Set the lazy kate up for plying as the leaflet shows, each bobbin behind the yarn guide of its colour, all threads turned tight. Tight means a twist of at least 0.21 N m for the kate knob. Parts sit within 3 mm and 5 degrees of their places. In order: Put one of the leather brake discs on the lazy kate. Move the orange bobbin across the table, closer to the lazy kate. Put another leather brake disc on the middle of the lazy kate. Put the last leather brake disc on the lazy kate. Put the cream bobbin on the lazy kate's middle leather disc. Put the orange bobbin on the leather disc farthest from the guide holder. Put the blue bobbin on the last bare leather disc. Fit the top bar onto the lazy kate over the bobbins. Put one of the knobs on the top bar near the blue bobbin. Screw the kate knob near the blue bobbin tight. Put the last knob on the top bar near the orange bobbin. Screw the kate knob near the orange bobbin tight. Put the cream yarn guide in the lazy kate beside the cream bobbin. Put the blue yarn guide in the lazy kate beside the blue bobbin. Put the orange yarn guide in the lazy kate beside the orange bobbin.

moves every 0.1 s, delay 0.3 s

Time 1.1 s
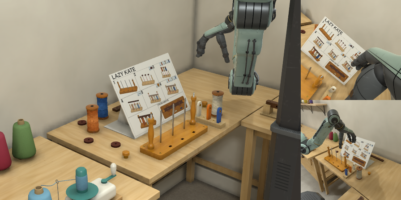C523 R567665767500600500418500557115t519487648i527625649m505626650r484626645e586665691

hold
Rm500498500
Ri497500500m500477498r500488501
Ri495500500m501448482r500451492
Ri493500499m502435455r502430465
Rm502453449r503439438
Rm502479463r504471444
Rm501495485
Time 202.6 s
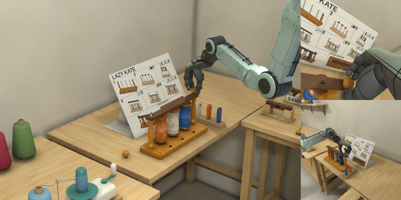C523 R548700760500600500450500587034t519530649i531582650m508583650r487548579e609656663

R500500501500467500500
R500500501500467500500
R500500500499466500500
R500500500499463500500
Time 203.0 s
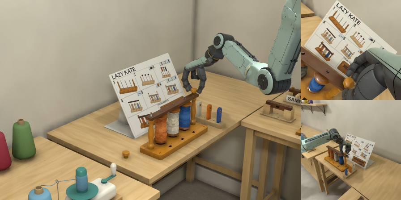C523 R547700760500600500417500555034t519530649i531582650m508583650r487548579e610654670

R500499500499461500500
R500499500499461500500
R500500500499461500500
R500500500499460499500
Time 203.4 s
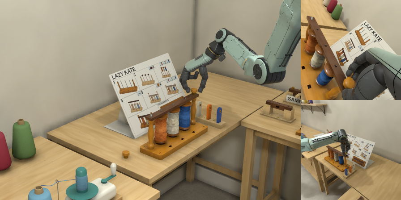C523 R547700760500600500400500505034t519530649i531582650m508583650r487548579e607649683

R500499500500463499500
R500499500500468499500
R500500500499470499500
R500499499499473500500
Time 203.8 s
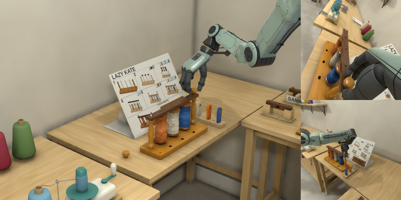C523 R548700761500600500415500447034t519530649i531582650m508583650r487548579e600637701

R500498499500484500500
hold
hold
R500500500t501503500m500497500
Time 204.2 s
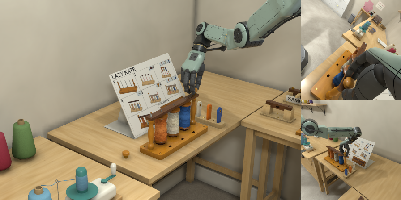C523 R548700760500600500448500415034t519530649i531582650m508583650r487548579e592623713

Rt501506500i500496501m500494500
Rt500509500i500492501m500491500
Rt500510500i500489500m500494500
Rt500499500i500494500m500499500
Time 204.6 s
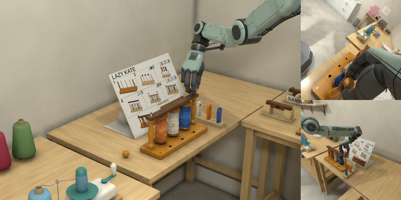C523 R548700760500600500451500413033t519530649i531582650m508582650r487548579e591622713

Rt501508497i499495498m499495497
Rt502522492i498489496m499488495r500501497
Rt503529490i498487495m499487494r500500496
R500500500500503500500m500488495
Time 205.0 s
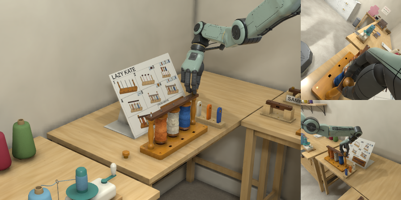C523 R547700761500600500451500413023t519534650i531576651m508577651r487548579e591621714

R500500500500514500500t503526491r500500497
R500500500500525500500r500500497
R500500500500529500500t503528491i497487496m499487495r500500497
R500500500500532500500r500501497
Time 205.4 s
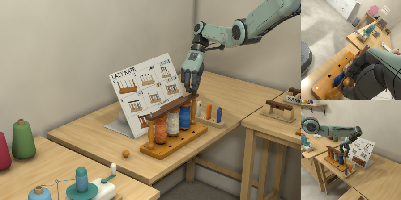C523 R548700761500600500450500414020t519536648i531574650m508575649r487549576e591622713

R500500500501536500500t503531489i497485495m499486494r500501497
R500500500501539501500t504536485i497482493m499483492r500501497
R500500500500539501500r500501497
R499500500500539500500
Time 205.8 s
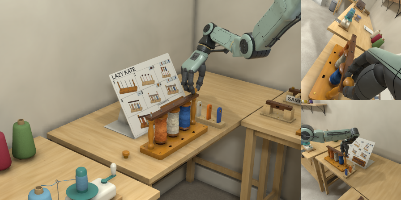C523 R548700760501600499419500442020t520536649i531575650m508575650r487549572e599635703

R499500500501539500500m499483493r500501498
R499500500501537500500
R499500500500535500500
R499500501500534500500
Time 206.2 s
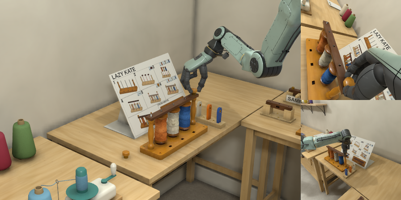C523 R548700760500600499400500498019t520537648i532574650m508575649r486550569e606647686

R499500501501532500500
R500500501501530500500
R500500501500530500500
R499500501500530499500
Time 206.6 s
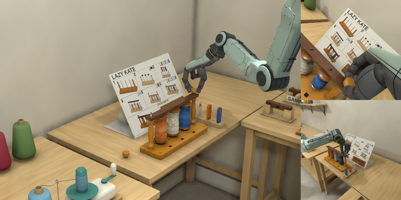C523 R548700760500600499413500550018t520537648i532574650m507574650r486551568e609654672

R500500501500530499500
R500500501500529500500
R500500501500530500500
R500500501500531499500
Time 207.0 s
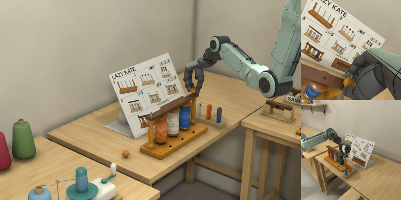C523 R547700760500600499445500583018t519537648i532574650m507575650r486551567e610656664

R500500501500531499500
R500500501500531499500
R501500501499532499500
R501500501499533499500
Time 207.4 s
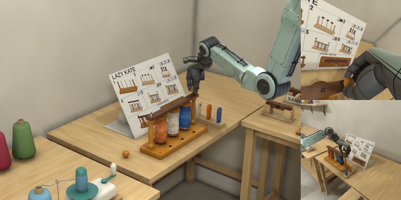C523 R547700760499600500487500599018t519537648i532574650m507575650r486551567e607656662

R501500501499535499500
R501500501499535499500
R501500501499535499500
R502500500499535499500
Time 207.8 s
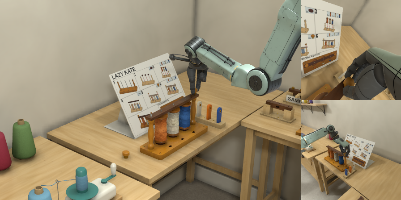C523 R547700760499600500535500594018t519537648i532574650m507575650r486551567e599653667

R502500500499535499500
R502500499499535500500t511536486m500482492r500501500
R503500499499529500500
R502499499498515499500t515535486m500481491
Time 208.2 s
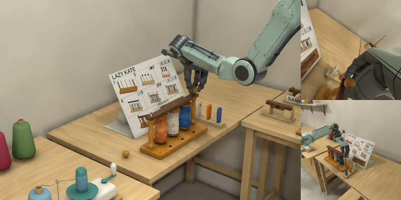C523 R547700761499600501577500564018t514537648i532572649m507576650r486551567e587646676

R502499498
R502499498499501500500t517536486
hold
Rt510521494i497492497m499489495
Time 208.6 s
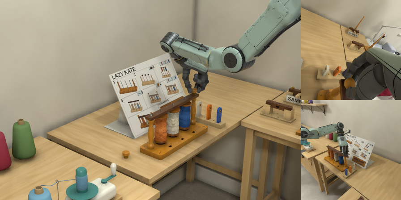C523 R547700761500600501595500530017t511537648i532571649m508576650r486552567e579638685

Rt500502500i500499500m500499500
Rt499500500i500501500m500501500
Rt500500499
Rt500500499m500501499
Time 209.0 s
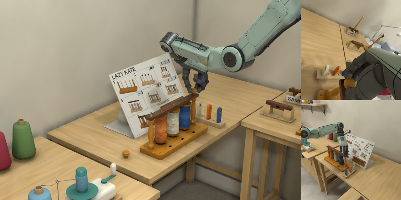C523 R547700761500600501595500530018t512537648i532571649m508576650r486552567e579638685

Ri500500499m500501500
Rt500497500i500504500m500504500
Rt504493500i500509500m500507500r500498505
Rt507494501i498510501m500505500r500499506
Rt507497501i498506501m500502500r500499506
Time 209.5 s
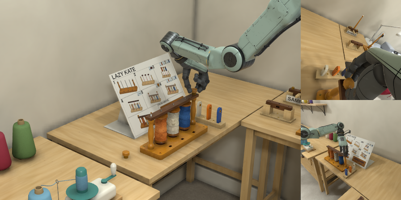C523 R547700761500600501596500529023t511534648i533574649m508578650r486552567e579638685

Rt504501501i499501501r500499506
Rr500499505
Rt501501500i500499500r500498505
Rr500499503
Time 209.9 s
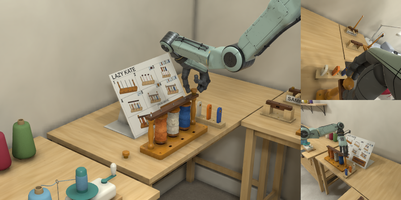C523 R547700760500600500596500529037t517528648i531583650m508584650r486550573e579638685

hold
R500500500500492500500
R500501500500477500500
R500501500500469500500
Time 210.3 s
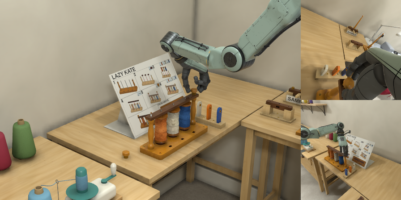C523 R547700760500600500596500529034t519529649i531582650m508583650r487548579e579638685

R501499499500479500500
hold
hold
hold
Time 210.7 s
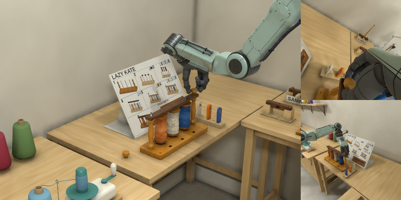C523 R547700761500600500583500555034t519529649i531582650m508583650r487548580e585644679

hold
Ri500499500m500499500
Rt500504500i500495500m500496500
R500500500t500507500i500492500m500492500
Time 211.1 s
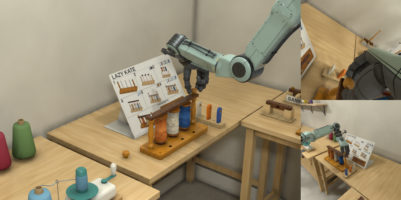C523 R547700761500600500580500560034t519529649i531582650m508583650r487548580e586645677

Rt500510500i500490500m500490500
Rt500504500i500494500m500494500
Rt501501499i500498499m500499499
Rt502515495i498492497m499493496r500500498
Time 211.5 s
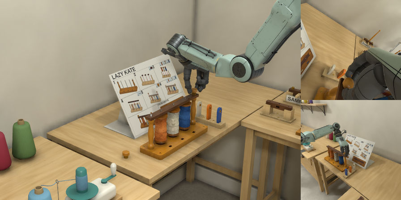C523 R548700760500600500580500560027t519532649i531578650m508579650r487548580e586645677

Rt503529490i497486495m499487494r500500496
Rt504537486i497482494m499484493
R500500500500504500500i497482493r500500496
R500500500500511500500i497482493m499484493r500500497
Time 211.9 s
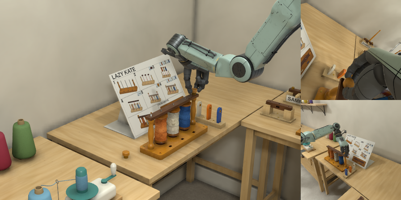C523 R548700760500600500580500560021t519534648i531574650m508575649r487548579e586645677

R500500500500516500500r500500497
R500500500500517500500t506535486r500501497
R501499500500512500500
R501499499500506500500t510535487r500501497
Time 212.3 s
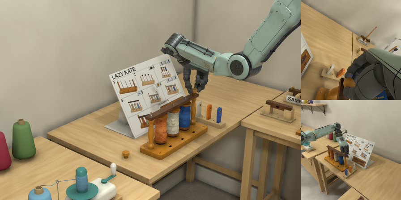C523 R547700760500600500586500551019t517536648i531573650m508574649r487548574e584644679

hold
Rt511535486m499483492r500501497
hold
R501500499500505500500
